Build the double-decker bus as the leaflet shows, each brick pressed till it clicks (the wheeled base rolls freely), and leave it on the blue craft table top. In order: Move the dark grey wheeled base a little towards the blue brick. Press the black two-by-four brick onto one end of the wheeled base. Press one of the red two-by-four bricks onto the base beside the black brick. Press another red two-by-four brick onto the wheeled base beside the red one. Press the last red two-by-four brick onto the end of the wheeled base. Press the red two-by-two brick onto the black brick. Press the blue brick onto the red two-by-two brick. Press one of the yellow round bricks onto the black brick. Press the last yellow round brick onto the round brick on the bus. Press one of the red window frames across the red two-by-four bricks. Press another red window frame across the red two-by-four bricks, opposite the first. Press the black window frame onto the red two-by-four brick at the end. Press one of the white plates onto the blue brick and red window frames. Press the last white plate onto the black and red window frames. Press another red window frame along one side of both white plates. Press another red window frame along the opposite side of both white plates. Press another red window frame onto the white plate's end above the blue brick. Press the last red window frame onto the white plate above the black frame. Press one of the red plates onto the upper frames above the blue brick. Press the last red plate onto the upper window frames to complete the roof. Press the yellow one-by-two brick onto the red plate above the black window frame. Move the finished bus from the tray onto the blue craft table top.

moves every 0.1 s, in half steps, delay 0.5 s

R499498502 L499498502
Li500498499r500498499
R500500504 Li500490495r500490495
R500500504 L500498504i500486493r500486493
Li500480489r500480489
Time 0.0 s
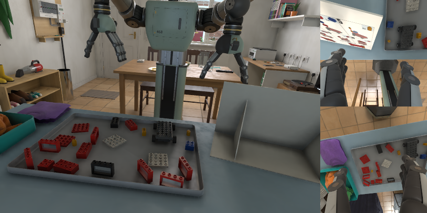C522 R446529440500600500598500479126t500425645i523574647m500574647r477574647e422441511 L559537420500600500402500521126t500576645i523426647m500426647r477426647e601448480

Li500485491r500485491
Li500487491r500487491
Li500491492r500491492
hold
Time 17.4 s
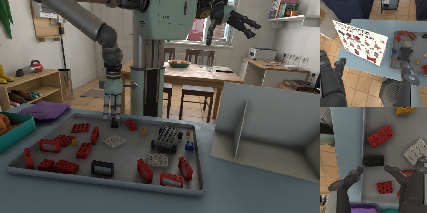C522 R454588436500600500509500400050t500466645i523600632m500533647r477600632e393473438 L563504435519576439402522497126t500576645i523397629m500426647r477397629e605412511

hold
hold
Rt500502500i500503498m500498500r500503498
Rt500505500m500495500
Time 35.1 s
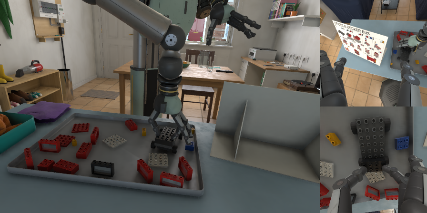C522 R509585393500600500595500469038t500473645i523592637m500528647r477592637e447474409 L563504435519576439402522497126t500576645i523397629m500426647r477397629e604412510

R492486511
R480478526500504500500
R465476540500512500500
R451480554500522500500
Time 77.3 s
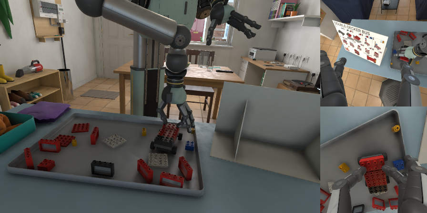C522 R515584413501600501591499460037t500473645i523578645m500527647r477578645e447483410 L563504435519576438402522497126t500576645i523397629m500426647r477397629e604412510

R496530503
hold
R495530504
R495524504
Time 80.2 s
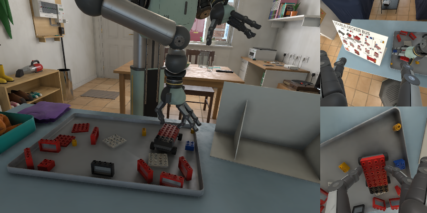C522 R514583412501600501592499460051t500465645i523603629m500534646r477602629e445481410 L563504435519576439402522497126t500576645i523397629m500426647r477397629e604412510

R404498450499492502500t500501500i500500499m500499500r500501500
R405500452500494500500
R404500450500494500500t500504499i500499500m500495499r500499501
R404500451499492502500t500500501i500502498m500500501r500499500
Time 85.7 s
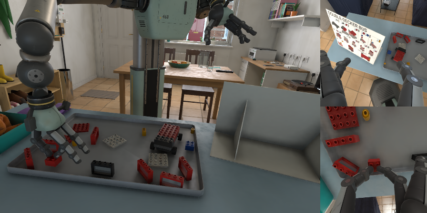C522 R429587365500600500599500483006t500491645i523595636m500515647r477594636e407475425 L559507436512579440401503485106t500563646i523397629m500440647r477397629e609417510

R601478540500504500500i500495503r500495502e541500474 L479510505502480530500t500501500i500501500m500501500r500501500
R603478541501504498500e547500471 L480510503505480530500t500496500m500498500
R601480540501504498500 L480512503505478530500t500496500i500499499r500499499
R602480538502506501500 L480508503505478530500t500496499i500496496r500496496
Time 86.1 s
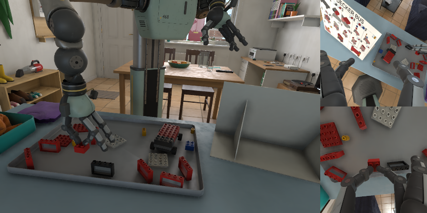C522 R450580372500600500598500479006t500491645i523588640m500514647r477586641e410473423 L554511436501582443407480470092t500556645i523397629m500447647r477397629e614423510

R606484540500506500500 L479508505506480531500i500496496r500496496
R601490540500504500500 L480508503506480531500i500496496r500496496
R588498535500504500500 L483508502505478530500
R573506529501504498500 L481506501506478528500
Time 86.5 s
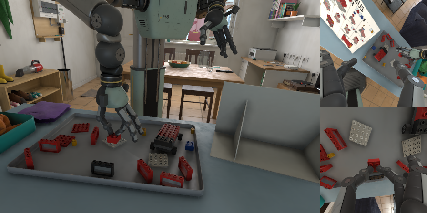C522 R472576381500600500597500476006t500491645i523583643m500514647r477580644e418473418 L550514436491583445419461455089t500557646i523401632m500450647r477401632e617428509

R548512521501504498500 L481506501507478529500e512524499
R527512512 L479506500509478530500
R512510507500502500500 L481506501509478530500
R504504505 L481506501507480529500
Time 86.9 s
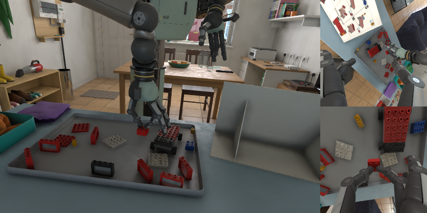C522 R494573389500600500596500472006t500491645i523583643m500514647r477580644e432474412 L545516436481582446438448441087t500553645i523401632m500449647r477401632e621435509

R501500503 L484504501509478530500
R501498503 L484504501510478528500
L484504501510478528500
L482504500510480528500
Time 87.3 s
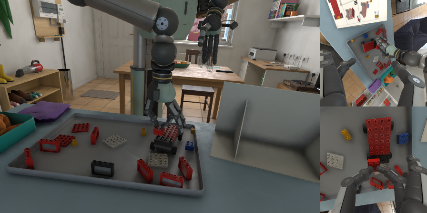C522 R504576392500600500595500470006t500491645i523583643m500514647r477580644e439476411 L541517436473581447462441429087t500553645i523400632m500449647r477400632e624440509

L485504499510480528500
L487504500510478528500
L488504498512478529500
L486504497512478529500
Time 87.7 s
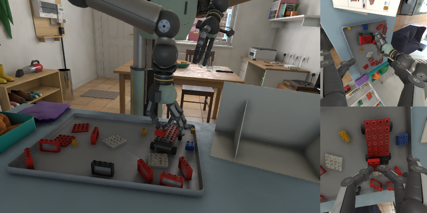C522 R504576392500600501595500469006t500491645i523583643m500514647r477580644e439477411 L537519436464578448487441421087t500553645i523400632m500449647r477400632e626447510

L486504497513478527500
L488504498513480527500e505526503
L488504498513480527500
L489504499513480527500
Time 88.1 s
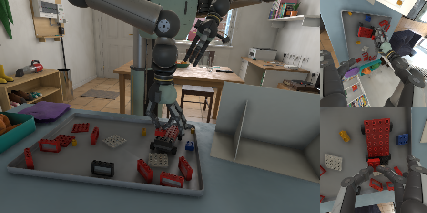C522 R504576392500600501595500469006t500491645i523583643m500514647r477580644e439476411 L533520435457573448512447416087t500553645i523400632m500449647r477400632e628454510

L490504497513480527500
L489504494515478528500
L488504496515478528500
L490504497515480528500
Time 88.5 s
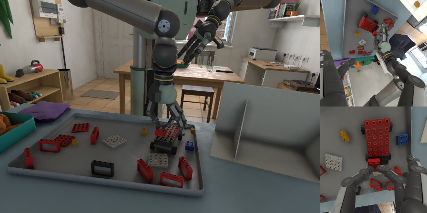C522 R504576392500600500595500469006t500491645i523583643m500514647r477580644e439476411 L530521433450569447536461415087t500553645i523400632m500449647r477400632e629460511

L491504495515480528500
L491504495515480528500
L493506496514480525500
L494506494516480526500
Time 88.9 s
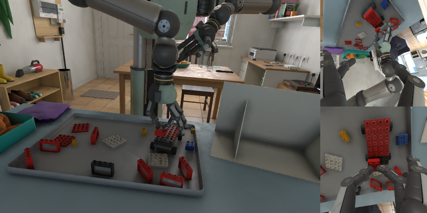C522 R504576392500600500595500469006t500491645i523583643m500514647r477580644e439476411 L528522432445564446555480419087t500553645i523400632m500449647r477400632e630467511

L494506494516480526500e500526504
L494508494516480526500
L496508495516480526500
L496506495516480529500
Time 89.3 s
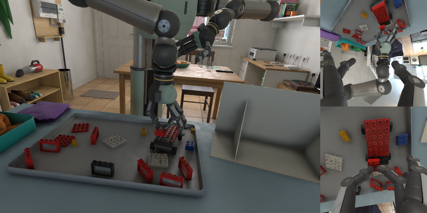C522 R504576392500600500595500469006t500491645i523583643m500514647r477580644e439476411 L526523430440558445569501428087t500553645i523400632m500449647r477400632e631475513

L496506495516480529500
L496508495516482526500
L496512495516482526500
L497510494515482524500
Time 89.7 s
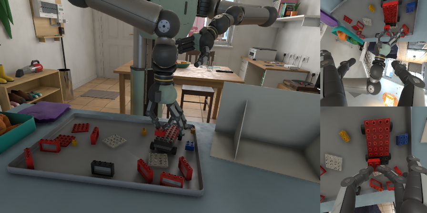C522 R504576392500600500595500469006t500491645i523583643m500514647r477580644e439476411 L524525428438552442577527442087t500553645i523400632m500449647r477400632e631481514

L499504497510488515500
L499500502503496506500
hold
hold
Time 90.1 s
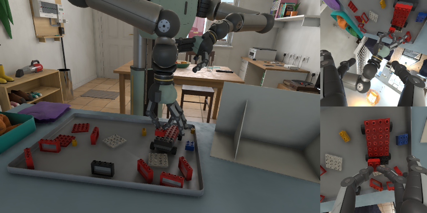C522 R504576392500600500595500469006t500491645i523583643m500514647r477580644e439476411 L523527427436548439577547456087t500553645i523400632m500449647r477400632e630489516

hold
hold
L498498504
hold
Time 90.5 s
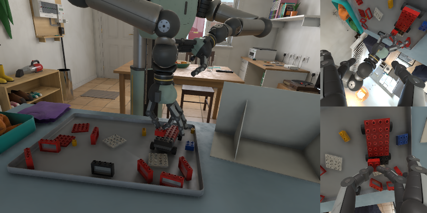C522 R504576392500600500595500469006t500491645i523583643m500514647r477580644e439476411 L523528426436545438575556464087t500553645i523400632m500449647r477400632e630491517

L498496504
hold
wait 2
L500504500508492511500
L497510496515484524500
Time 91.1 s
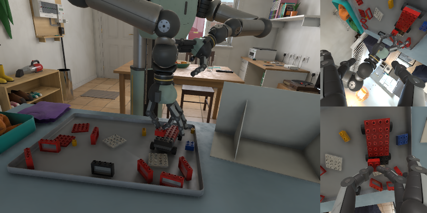C522 R504576392500600501595500469006t500491645i523583643m500514647r477580644e439477411 L523528426436545438575556464087t500553645i523400632m500449647r477400632e630491517

L498514495517482527500e494528508
L498514495517482527500
L500514496517480527500
L500514496517480527500
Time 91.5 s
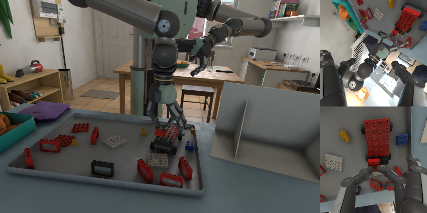C522 R504576392500600500595500469006t500491645i523583643m500514647r477580644e439476411 L522528425436545437574559467087t500553645i523400632m500449647r477400632e629492517

L500514496516482526500
L499516497517482527500
L499518497517482527500
L500518496517480527500
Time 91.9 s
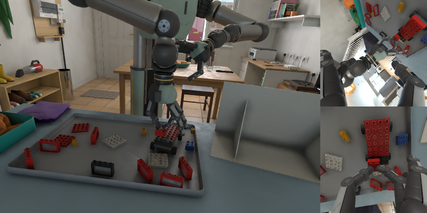C522 R504576392500600501595500469006t500491645i523583643m500514647r477580644e439476411 L522532424436540434563577486087t500553645i523400632m500449647r477400632e628499519

L501518498517480527500
L501520498517482527500e488526510
L501520498516482526500
L500522500517482527500
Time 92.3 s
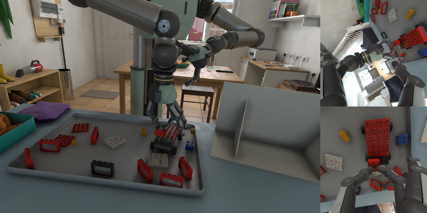C522 R504576392500600501595500469006t500491645i523583643m500514647r477580644e439476411 L522535422438536431546588505087t500553645i523400632m500449647r477400632e625506522

L500522500518482525500
L500522500518482525500
L500522500517482527500
L501526503516482526500
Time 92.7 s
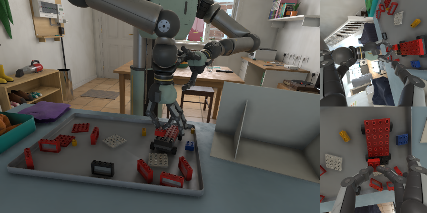C522 R504576392500600500595500469006t500491645i523583643m500514647r477580644e439476411 L522540421441533427526594522087t500553645i523400632m500449647r477400632e623513524

L503526504516480526500
L501526503517480527500
L500526504517482527500e482524513
L499528506517482527500e482524513
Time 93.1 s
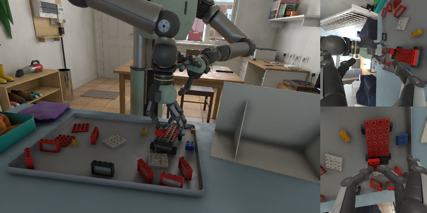C522 R504576392500600500595500469006t500491645i523583643m500514647r477580644e439476411 L522545420444532424503593537087t500553645i523400632m500449647r477400632e619520528

L502530505516480526500e478526516
L499530506516480526500
L498530508517480527500
L500530509517482527500
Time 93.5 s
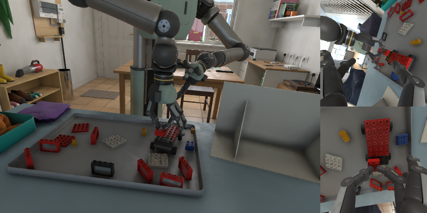C522 R504576392500600500595500469006t500491645i523583643m500514647r477580644e439476411 L522551420449532420478585548087t500553645i523400632m500449647r477400632e615526532

L499532511516480526500
L499534511516480525500
L498534512516480525500
L498532512516480526500
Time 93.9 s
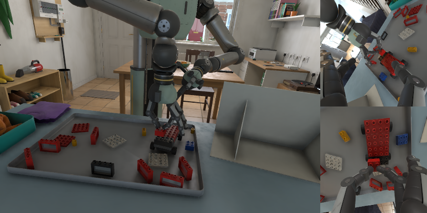C522 R504576392500600500595500469006t500491645i523583643m500514647r477580644e439476411 L522558421454532417455572553087t500553645i523400632m500449647r477400632e610532536

L496534516516480526500
L495536518516480526500e474520520
L495536518517478527500
L495536518517478527500
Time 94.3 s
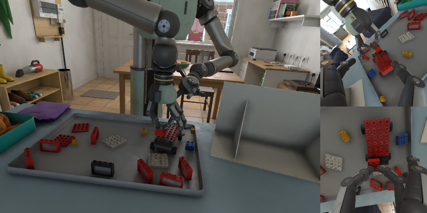C522 R504576392500600501595500469006t500491645i523583643m500514647r477580644e439476411 L522566423460535415435554553087t500553645i523400632m500449647r477400632e604538541

L496536520516478525500
L493534521515480524500
L492528519512484520500
L497522514509486516500
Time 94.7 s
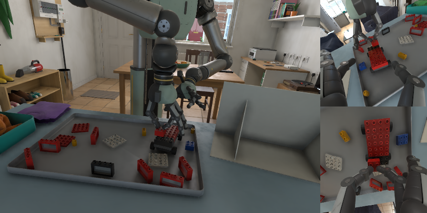C522 R504576392500600501595500469006t500491645i523583643m500514647r477580644e439476411 L521574426466538414418533547087t500553645i523400632m500449647r477400632e598543546

L500512509
hold
L499498502500500500500
hold
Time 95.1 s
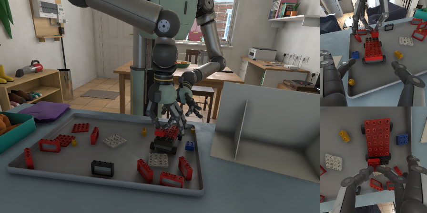C522 R504576392500600500595500469006t500491645i523583643m500514647r477580644e439476411 L520582430472542414407511536087t500553645i523400632m500449647r477400632e591547551

hold
L498506495500498500500
L496514482
L491520466500498500500e480504465
L489522456t500499500i500497497m500501500r500497497e476502456
L487520459500498500500t500495500m500504500e476502460
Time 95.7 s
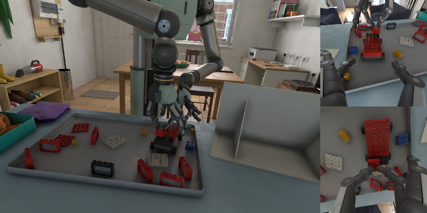C522 R504576392500600501595500469006t500491645i523583643m500514647r477580644e439476411 L520583430473543414406508534087t500553645i523400632m500449647r477400632e589548552

L489516465
L492510476m500504500
L496504482t500501500m500501500
Lt500497501i500498498m500508500r500498498
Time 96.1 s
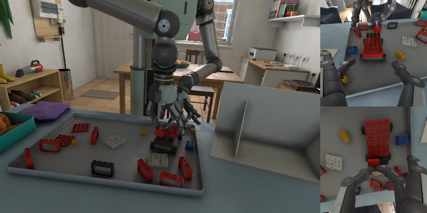C522 R504576392500600500595500469006t500491645i523583643m500514647r477580644e439476411 L518587424474543414406508533087t500553645i523400632m500449647r477400632e585549546

L500500500t500501500i500496497m500501500r500496497
hold
Lt500494500i500497497m500507499r500497497
Lt500499500i500498498m500501500r500498498
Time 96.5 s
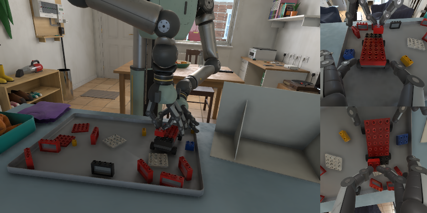C522 R504576392500600501595500469006t500491645i523583643m500514647r477580644e439476411 L516590417474543414405507532079t500549645i523401632m500452647r477401632e581549541

Lt500496500m500504500
Lt500495500m500505500
Lt500491500m500505500
Lt500490500m500505500
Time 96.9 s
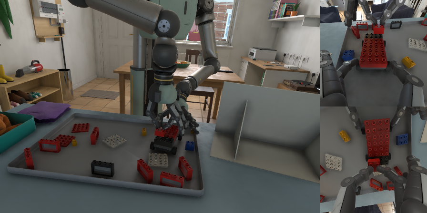C522 R504576392500600500595500469006t500491645i523583643m500514647r477580644e439476411 L516590416474543414405508532077t500550645i523399630m500455647r477399630e581549540

Lt500498500i500501500m500506500r500501500
Lt500493499i500505504m500515497r500505504
Lt500487498i500506505m500526494r500506505
Lt500485497i500506505m500526493r500506505
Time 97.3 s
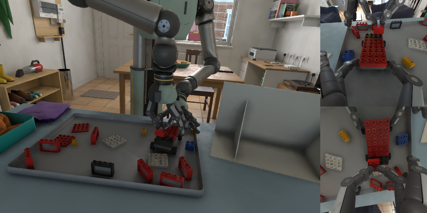C522 R504576392500600501595500469006t500491645i523583643m500514647r477580644e439476411 L516590416474543414405508532067t500545645i523398629m500460647r477398629e581549540

Lt500481496i500506505m500528493r500506505
Lt500480496i500507505r500507505
Li500507504r500507504
Lt500481497i500507504r500507504
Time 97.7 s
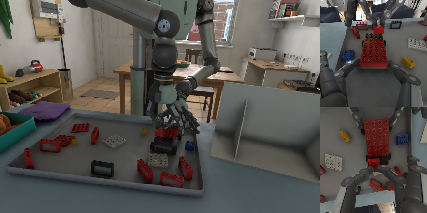C522 R504576392500600501595500469006t500491645i523583643m500514647r477580644e439476411 L516590416474543414405507532059t500541645i523400631m500464646r477400631e581549540

Li500507504r500507504
L501500503i500506504r500506504
L501502503i500506503r500506503
Li500506503r500506503
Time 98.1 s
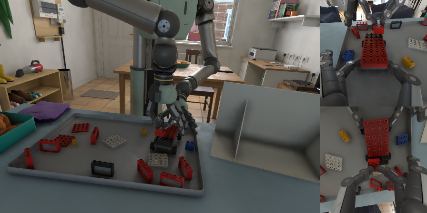C522 R504576392500600501595500469006t500491645i523583643m500514647r477580644e439476411 L516590416474543414405507532058t500540645i523409638m500465646r477409638e581549540

Li500506503r500506503
hold
hold
R501504503498496504500
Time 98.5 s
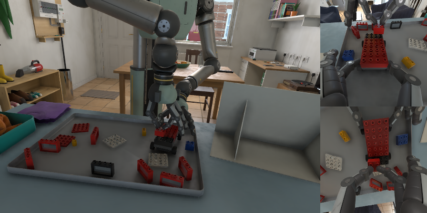C522 R504576392500600500595500469006t500491645i523583643m500514647r477580644e439476411 L516591416474543414405507532058t500540645i523415642m500465646r477415642e581549540

R501512503499494506500
R501512503
R502510501
R499506502
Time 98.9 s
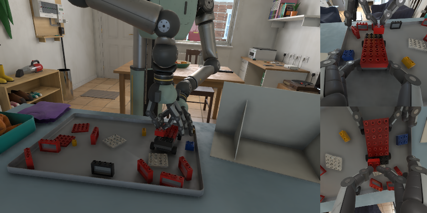C522 R504576392500600500595500469006t500491645i523583643m500514647r477580644e439476411 L516591416474543413405507532058t500540645i523422645m500465646r477422645e581549540

hold
R502500505m500491496
R502502505m500492497
R498500504
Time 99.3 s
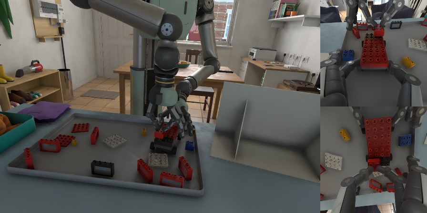C522 R504579392497600500596503472006t500491645i523583643m500514647r477580644e441478410 L516591416474543414405507532058t500540645i523422645m500465646r477422645e581549540

R496500503t500506497i500499500m500490496r500499501
R498500499t500505498m500492497
R499500497t500506497i500498501m500490496r500498501
R503500499t500508497i500497501m500488495
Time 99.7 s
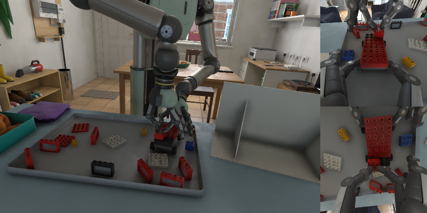C522 R504580392497600500596502472006t500490645i523583643m500514646r477580644e442478410 L516591416474543413405507532058t500540645i523422645m500465646r477422645e581549540

R505500503t500509496m500486494
R503502504t500510495i500497501m500484493
R502502505t500511495m500482492
R500504504t500512494
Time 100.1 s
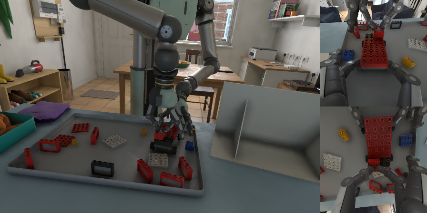C522 R504580392498600500596502472006t500491645i523581644m500514646r477580644e441478410 L516591416474543413405507532058t500540645i523422645m500465646r477422645e581549540

R499506502e503496499
R500512500
R500518500
R501520503
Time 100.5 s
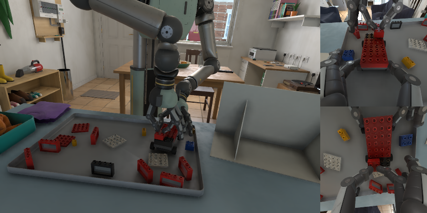C522 R504580392497600500596503472006t500491645i523578645m500514646r477578645e442478410 L516591416474543413405507532058t500540645i523422645m500465646r477422645e581549540

R500522500
R499526502
R497528501
hold
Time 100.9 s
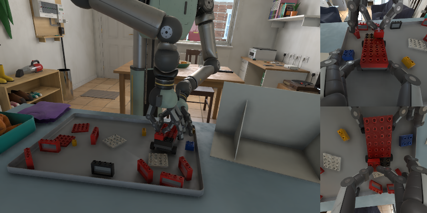C522 R504581392498600500596502472006t500490644i523578645m500514646r477578645e442478410 L516591416474543413405507532058t500540645i523422645m500465646r477422645e581549540

R497526501
R497518501
R497510501
R497504501
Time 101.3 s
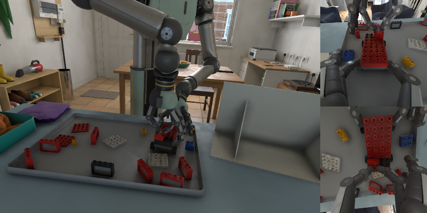C522 R504581392498600500596502472006t500490644i523578645m500513646r477578645e443478410 L516591417475543413405507532058t500540645i523422645m500464646r477422645e580549540

R499500502
hold
hold
hold
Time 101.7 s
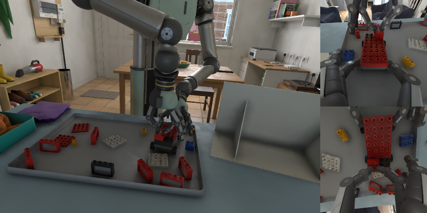C522 R504581392497600500596502472006t500490644i523578645m500513645r477578645e442478410 L516591416474543413405507532058t500540645i523422645m500464646r477422645e580549540

Rt500510495i500502499m500484493r500502499 Lt500491499m500515498
Rt500502498i500511494m500492497r500511495 Lt500501500m500501500
Rt500493500i500518489m500502500r500518490 Lm500499500
Rt500489501i500518489m500505501r500517489
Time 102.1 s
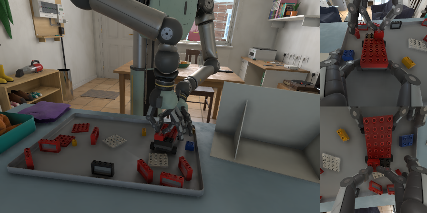C522 R504581392497600500596502472006t500490644i523578645m500514646r477578645e442478410 L516591416474543413405507532058t500540645i523422645m500464646r477422645e581549540

Rt500488501i500513491m500507501r500515489 Lt500501500m500499500
R499500502t500489501i500508494m500507501
Rt500496501i500506495m500507502 Lt500506501i500498499m500495500r500498499
Rm500507502 Lt500516501i500488493m500488500r500487493
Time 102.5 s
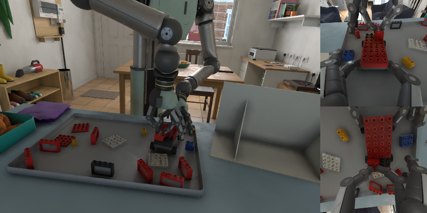C522 R504581392498600500596502472006t500490644i523583642m500514646r477584642e442478410 L516591416474543413405507532060t500541645i523422645m500463646r477422645e581549540

Rt500501500 Lt500522500i500483491m500486500r500483491
Li500484490m500490500r500484490
Rm500507502 Li500486490r500488491
Rt500501500 Lt500501499i500494495r500495496
